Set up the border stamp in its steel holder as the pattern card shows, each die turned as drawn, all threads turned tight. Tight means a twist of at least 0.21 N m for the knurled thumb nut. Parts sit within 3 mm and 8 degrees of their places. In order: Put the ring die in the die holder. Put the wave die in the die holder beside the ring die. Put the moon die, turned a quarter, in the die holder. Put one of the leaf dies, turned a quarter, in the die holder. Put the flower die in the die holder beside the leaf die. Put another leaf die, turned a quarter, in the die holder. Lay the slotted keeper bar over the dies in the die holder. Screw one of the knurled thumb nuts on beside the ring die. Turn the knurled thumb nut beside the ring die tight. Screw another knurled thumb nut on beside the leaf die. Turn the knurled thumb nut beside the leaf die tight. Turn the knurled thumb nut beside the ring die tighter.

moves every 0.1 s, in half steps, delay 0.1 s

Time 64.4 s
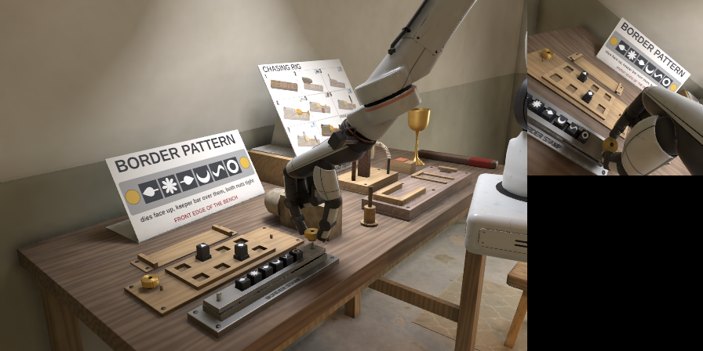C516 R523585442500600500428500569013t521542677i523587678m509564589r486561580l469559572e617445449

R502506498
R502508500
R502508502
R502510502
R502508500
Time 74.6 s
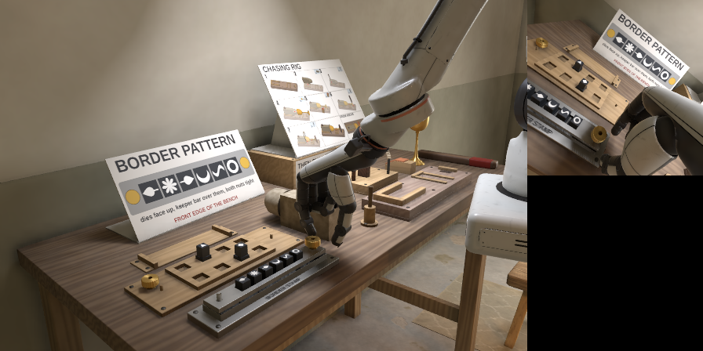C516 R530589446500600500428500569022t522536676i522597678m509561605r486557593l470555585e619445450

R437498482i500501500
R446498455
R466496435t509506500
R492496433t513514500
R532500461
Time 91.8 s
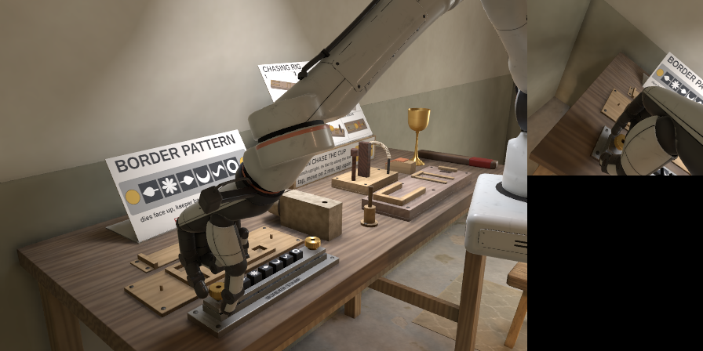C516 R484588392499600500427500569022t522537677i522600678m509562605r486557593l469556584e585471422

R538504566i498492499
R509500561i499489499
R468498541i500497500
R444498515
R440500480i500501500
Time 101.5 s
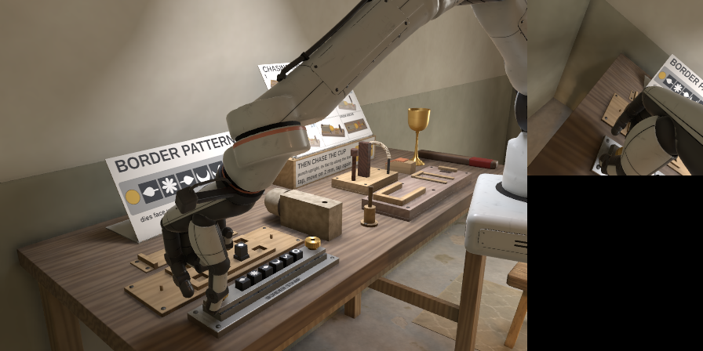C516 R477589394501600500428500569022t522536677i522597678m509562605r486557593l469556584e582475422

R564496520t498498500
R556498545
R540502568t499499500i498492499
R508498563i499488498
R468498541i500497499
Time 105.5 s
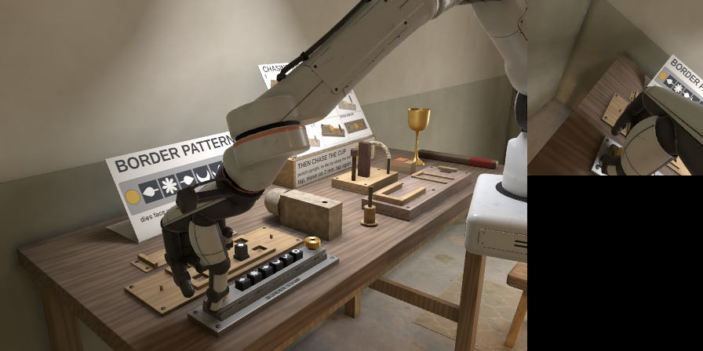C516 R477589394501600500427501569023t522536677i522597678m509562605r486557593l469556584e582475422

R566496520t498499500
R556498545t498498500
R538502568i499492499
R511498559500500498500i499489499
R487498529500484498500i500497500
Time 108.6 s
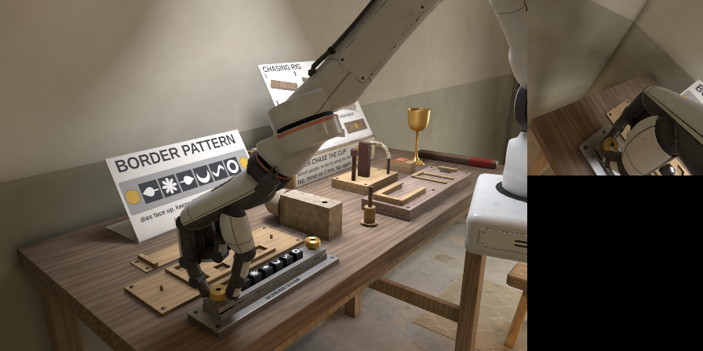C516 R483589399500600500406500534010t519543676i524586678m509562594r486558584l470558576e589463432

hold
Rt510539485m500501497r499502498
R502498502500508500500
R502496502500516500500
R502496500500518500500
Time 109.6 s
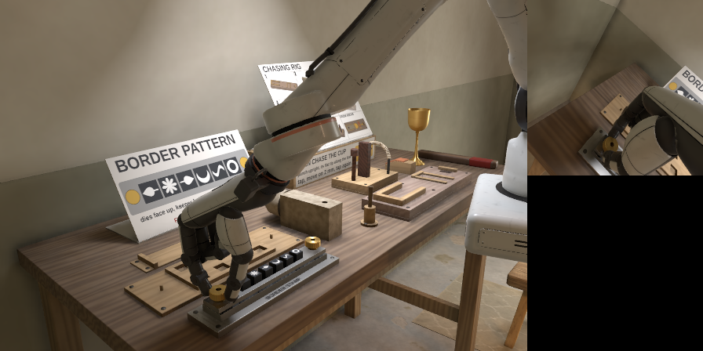C516 R483589399500600499414500551011t520543677i525586678m509564589r486561580l469559573e588465429

R502498500500518500500t512540484
R502496500500518500500
R502496500500520500500
R502498500502520500500
R502498502502518500500
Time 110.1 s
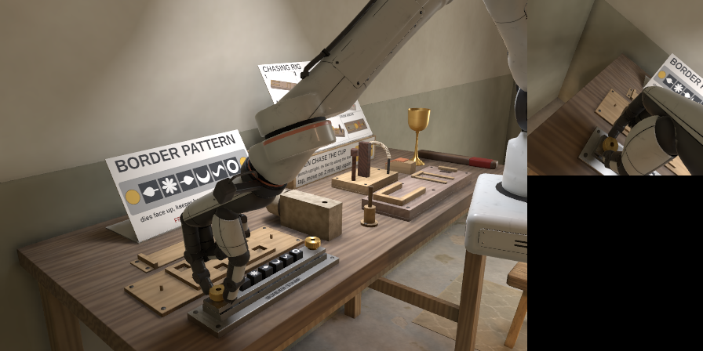C516 R483589399500600499423500564011t520543676i525586678m509564589r486561580l469559573e586468426

R502496502500516500500t513539485i504464484
R502496500500512498500
hold
R502498500500500500500
hold
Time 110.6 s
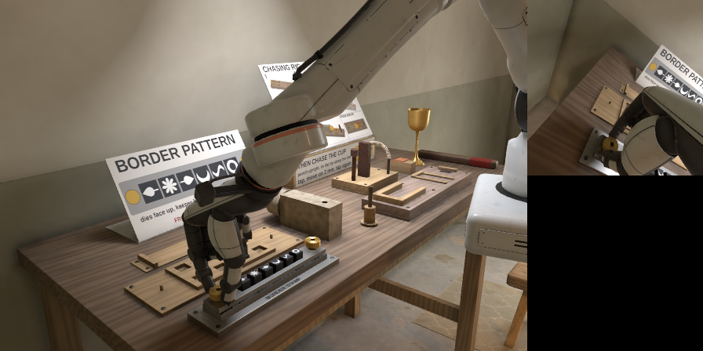C516 R483589399500600500433500574011t522543677i523586678m509564589r486561580l469559573e585471424

hold
R502496500500508500500t510540484i505465485
R502496500500516500500
R502496500500518500500
R500498500500518500500i502464483
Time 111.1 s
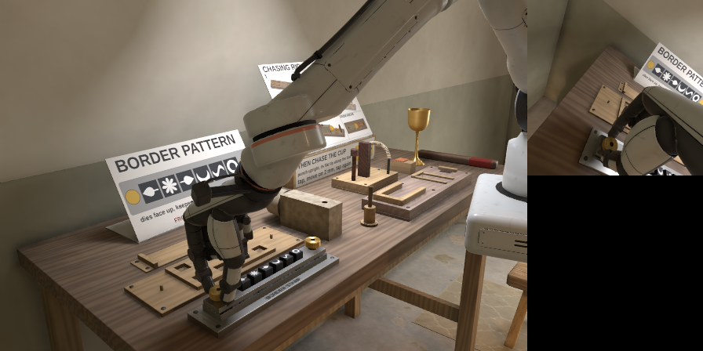C516 R483589399500600500436500577011t523543677i527586678m509564589r486561580l469559573e584471424

R500498500500520500500
R500496500500520500500
R502496502500518500500t512540484i504464484
R502496502500520500500
R502496502500520500500
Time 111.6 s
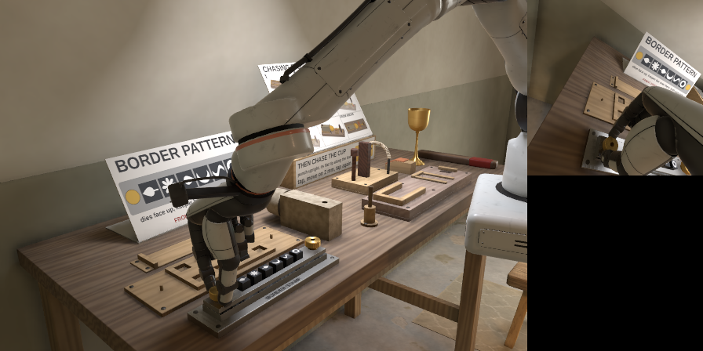C516 R483589399500600500450500587011t522543677i524586678m509564589r486561580l469559573e582475421

R502498500500520500500i506465485
R502498500500520500500
R502496502500518500500
R504496502500512500500
R502498500500500500500
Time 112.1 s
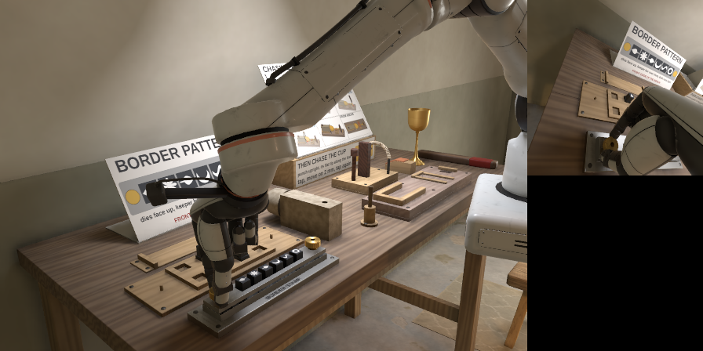C516 R483589399500600500466500594011t523543677i522586678m509564589r486561580l469559573e579480420

hold
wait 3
R502496502t509535487i506468487
Rt504517496i502485496
R502494500t499500500i499500500
R500492500t500499500i499501500
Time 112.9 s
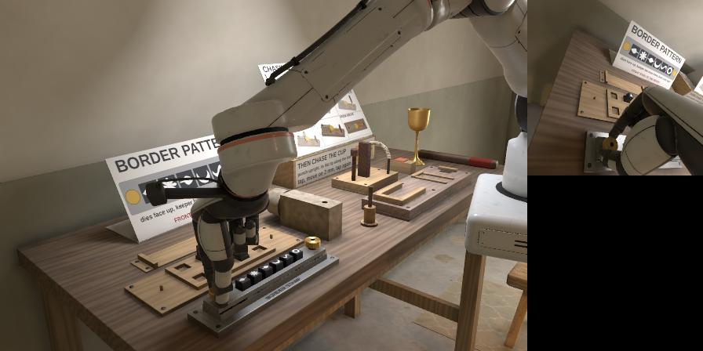C516 R484589399500600500465500594011t524543677i524586678m509564589r486561580l469559573e579480420

R502480502t501499499i500501499
R506466505500498500500t501498499i500501499
R520464520500492500500t500497500i499503500
R539472538500482500500t499493500i499509500m500497505r500500504l501497504
R553484555500472500500t498496500m500499505r500498505l501496505
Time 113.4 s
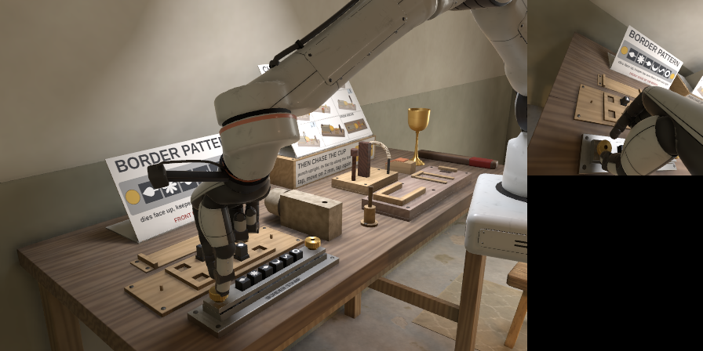C516 R485584400500600500463500593016t523539676i522589678m509564589r486561580l469559573e582475422

R563492564500466500500m500499510r500497510l501498507
R570498571500460500500m500500507r500499506l500499505
R572496573500454500500m500500504r500500505
R576498575500450500500m500500503r500500503l500500502
R579498579500450500500m499500503r500499504l501500502
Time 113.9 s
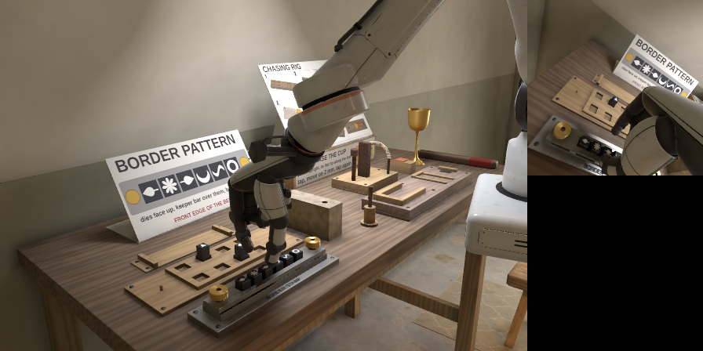C516 R499582416500600500436500577023t522535676i521598678m509562599r486558589l469556580e600455436

R577500577500454500500l501500503
R570500569502460500500m500500503
R561506560502468498500m500500503
R546516548500478498500m500500503l500500501
R529528531500488498500
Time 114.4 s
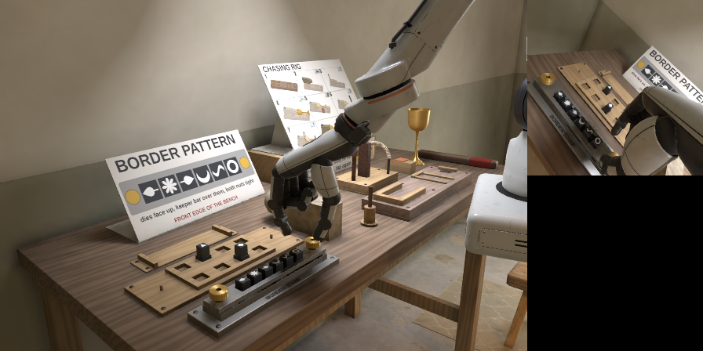C516 R519582436499600500409499542023t522535676i522598678m509561603r486557593l470555584e621444452

R515534511500496500500
R504528502
hold
hold
R502498500500500500500
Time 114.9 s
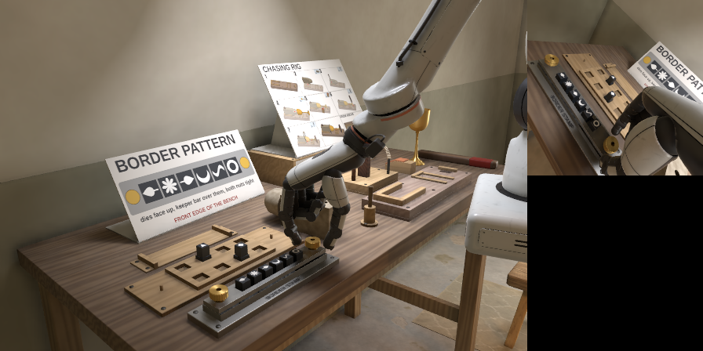C516 R524589441500600500406500534023t522535676i522598678m509561605r486557593l469555585e619444452

hold
R502498502t500504500i500496500
R500498504
R500498504t500504500i500495500
Rt500503500i500495500
Rt500503500i500495500
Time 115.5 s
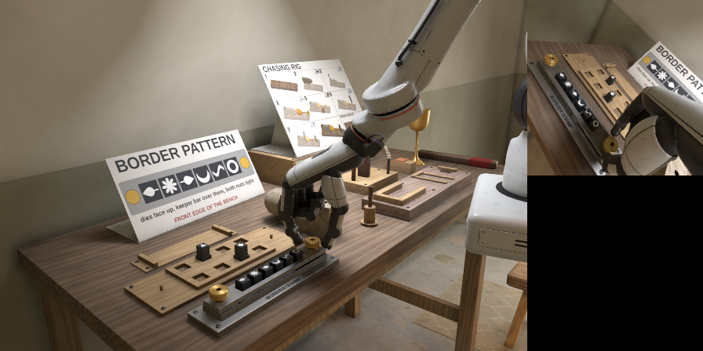C516 R524589442500600500406500534018t522539676i522595678m509561605r486557593l469555585e619444452

Rt500503500i500495500
Rt499499500i500495500
Ri500495500
Rt500506499i500493498
Rt502521494i503480493m500501497r500500497l501501497
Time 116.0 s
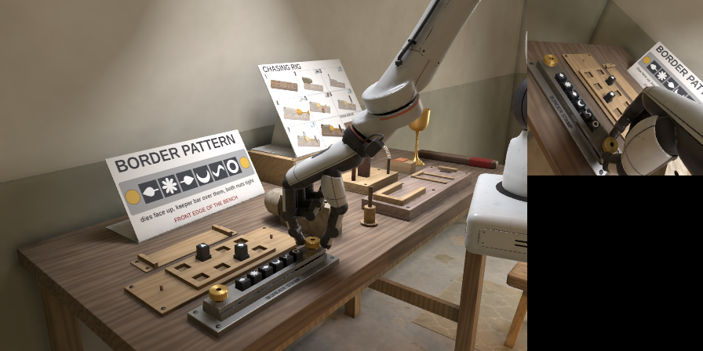C516 R523589442500600500406500534014t521540676i522589679m509561605r486557593l469555585e619444452

Rt504534488i506468486m500500495r500500496l501501496
R502498502500498500500t504537486i507465484r500500496
Rt503537487i506464485m500500495r500500496l501501496
Rm500500496r500500496
Rm500500496r500501496l501501497
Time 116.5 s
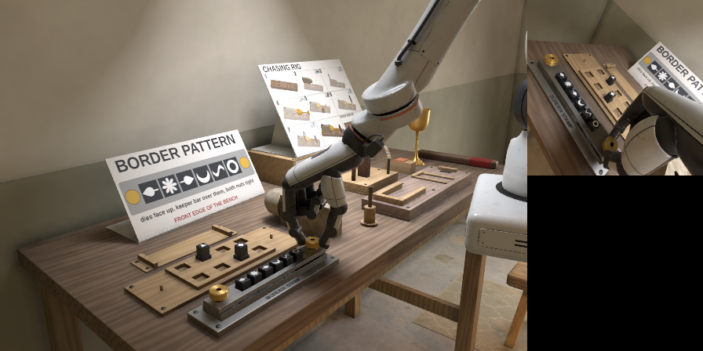C516 R523589442500600500406500534010t522543676i523586678m509562599r486557588l470557579e619444452

R502498500500500500500i505465484m500500496r500501496l500501497
Rm500500496r499501496l500501497
Ri504464484m500500496r499501496l500501497
Rt505536486m500500496r499501497l500501497
R500498500500504500500
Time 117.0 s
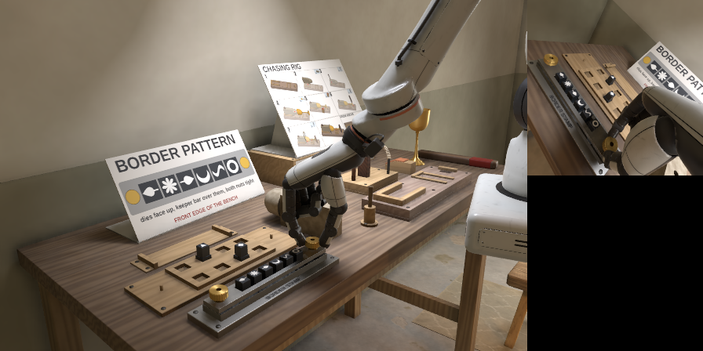C516 R523589442500600500406500534010t520543676i525586678m509562592r486558582l469559574e619444452

R502498502500512500500t507536486i504465484m500501497r500502498l500501498
R502498502500516500500
R502498502500518500500
R502498502500518500500
R502498502500518500500t510537487m500501500r499501499
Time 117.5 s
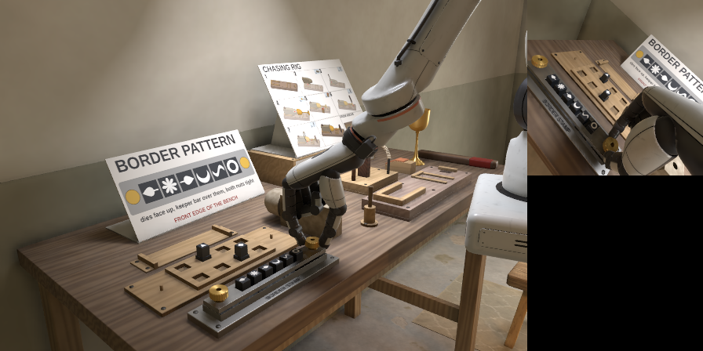C516 R523589442500600500411500545010t518543676i524586678m509563589r486560580l469560572e618445451

R502498502500518500500
R502498502500518500500
R502498502500518500500
R502498502500518500500t511537486i504466485
R502498502500520498500
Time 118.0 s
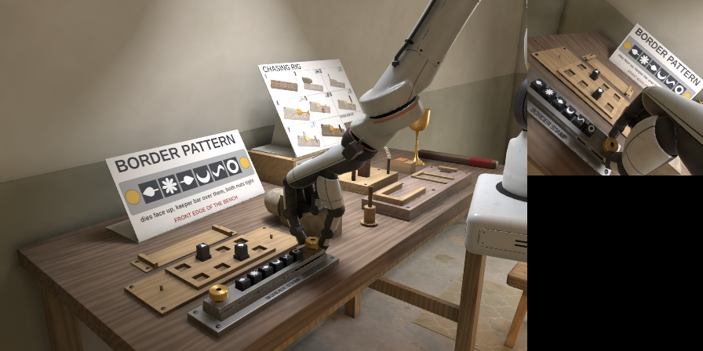C516 R524589442500600500420500560011t518543676i524586678m509564589r485561579l469560572e616446449

R502498502500520498500
R502498500500518500500
R500498500500518500500t512537486i500465484
R500498502500520500500
R502498502500526500500t515537486
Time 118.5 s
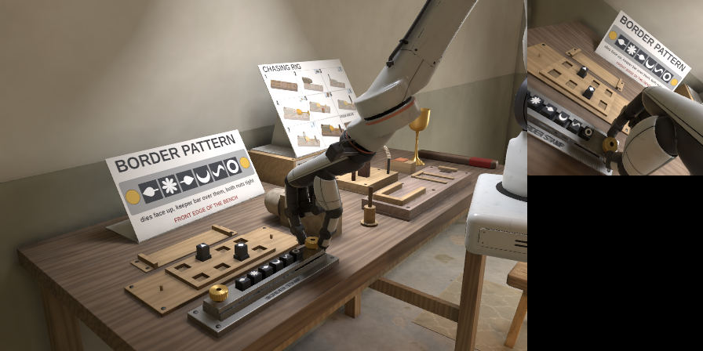C516 R524589442500600500432500573010t518543676i527586678m509564589r485561579l469560572e613447447

R504498502500530500500
R502498502500532498500i503466485
R502498500500534498500
R502498500500532500500
R502498500500532500500
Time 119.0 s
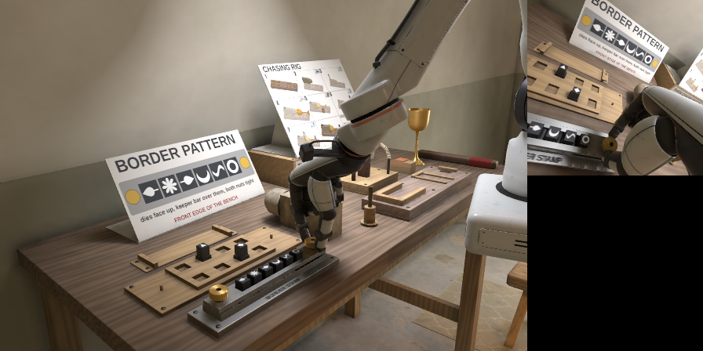C516 R524589442500600500456500590011t522543676i524586678m509564589r485561579l469560572e608449444

R502498500500532500500
R502498502500532498500
R502498502500532498500
R502498500500532500500
R502498502500532500500
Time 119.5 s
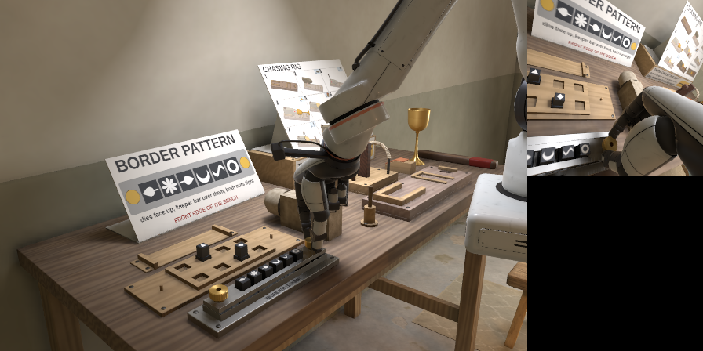C516 R524589442500600500485500599011t522543676i524586678m509564589r485561579l469560572e602452441

R502498502500526500500
hold
R502498502500504500500t513538485i504467486
hold
hold
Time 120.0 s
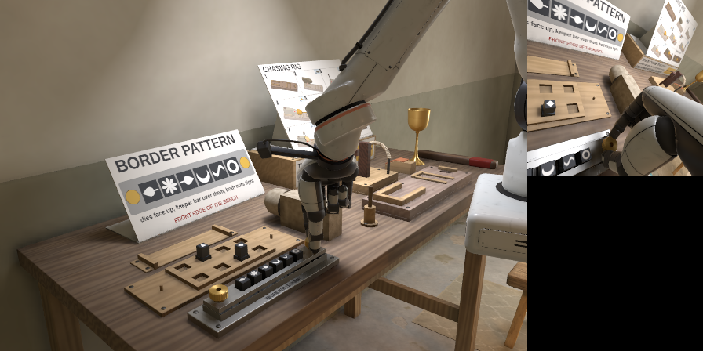C516 R524589442500600500499500600011t522543676i522586678m509564589r485561579l469560572e599454440

R502498500500508500500
R502498500500516500500
R502498502500518500500
R502498502500518500500
R502498502500520500500
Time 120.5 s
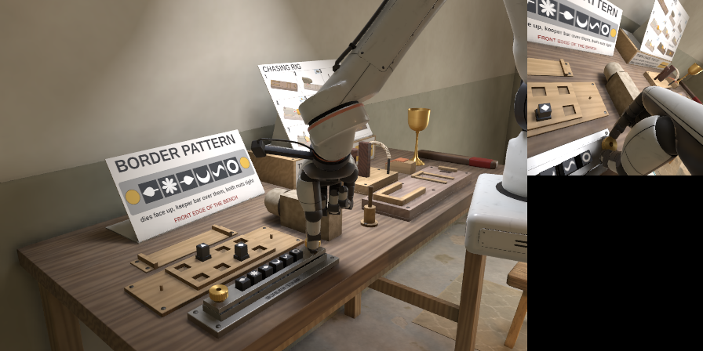C516 R525589442500600500508500600011t524543676i523586678m509564589r485561579l469560572e598455439

R502498502500520500500
Rt509538485
R500498502498506500500
hold
R502498502500502500500
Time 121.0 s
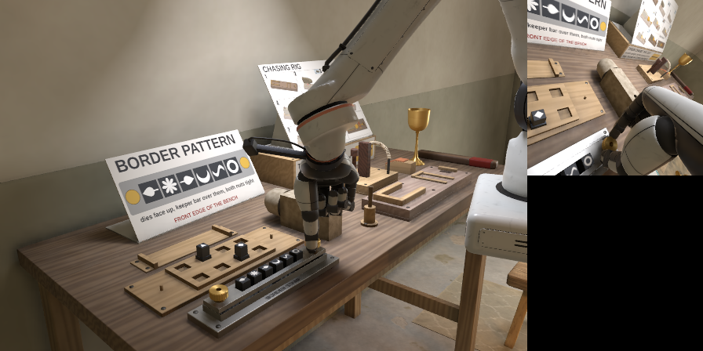C516 R525589442500600500518500598011t523543676i523586678m509564589r485561579l469560572e595457439

Rt507529490i503475490
R502496502t503510498i501491498
Rt500499500i500501500
R502496502i501501500
R502494502t501499500i500502500
Rt501499500i500502500
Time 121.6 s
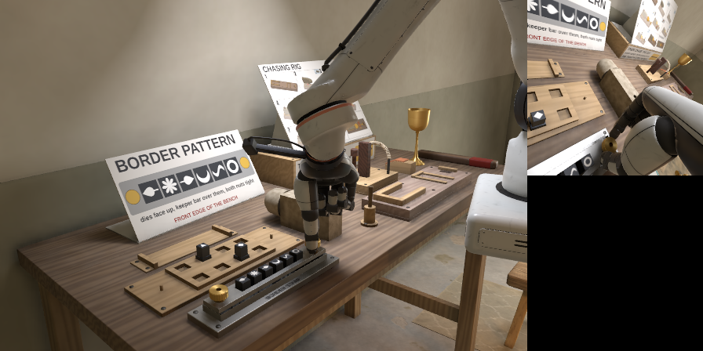C516 R525589442500600500519500598014t522540677i523587678m509564589r485561579l469560572e595457439

R502496500500498500500t500496500i499506500m500499502r500499502l500499502
R502500500500482500500t499494499i499508500m500500503l501496504
R500504500500464500500t499496500m500498510r500497509l501497507
R502502502500458500500t499499500m500499506r500498506l502496506
R502498502500458500500t499501500m500499510l501499507
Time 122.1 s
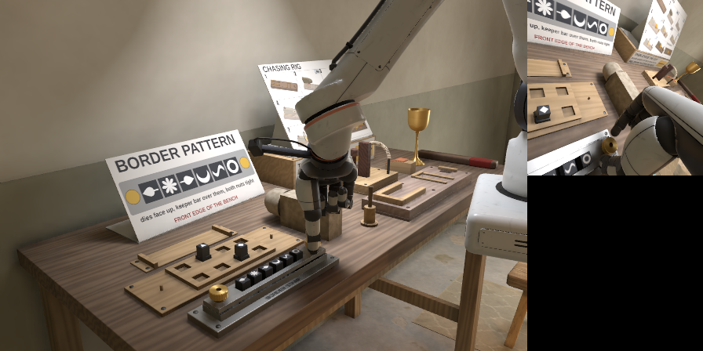C516 R524589442500600500505500600024t522534676i522596678m509563593r485559583l469556576e598455439

R502498500500458500500m500500508r500500503l501500505
R502498500500460502500t500501500l500501504
R502498500500460502500i499500500r500500503
R502498500500462502500r500500503
R502498500500476500500r500500503l501500501
